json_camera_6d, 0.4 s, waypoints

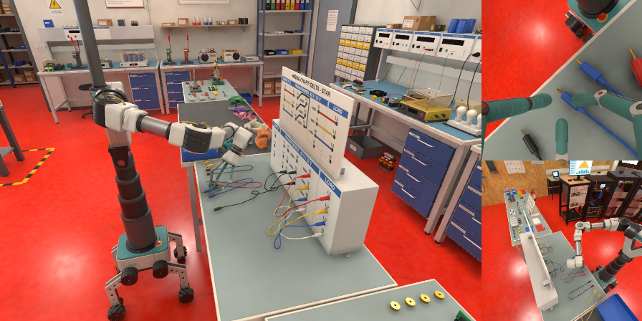R -134 134 1361, -51 86 10, 68 33 65, 27, tips 0 -20 200, 17 10 199, -17 10 200. Base. Camera 1619, -1 -88 -48
{"arm": {"position": [-0.134, 0.134, 1.361], "rotation": [-0.527, -0.395, 0.752, 0.682, 0.330, 0.652], "gripper": 0.027, "thumb": [0.000, -0.020, 0.200], "index": [0.017, 0.010, 0.199], "middle": [-0.017, 0.010, 0.200]}, "base": [0.000, 0.000, 0.000]}

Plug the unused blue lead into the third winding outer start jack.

{"arm": {"position": [-0.143, 0.173, 1.376], "rotation": [-0.528, -0.394, 0.752, 0.679, 0.337, 0.653], "gripper": 0.028, "thumb": [0.000, -0.021, 0.200], "index": [0.018, 0.011, 0.199], "middle": [-0.018, 0.010, 0.200]}, "base": [0.000, 0.000, 0.000]}
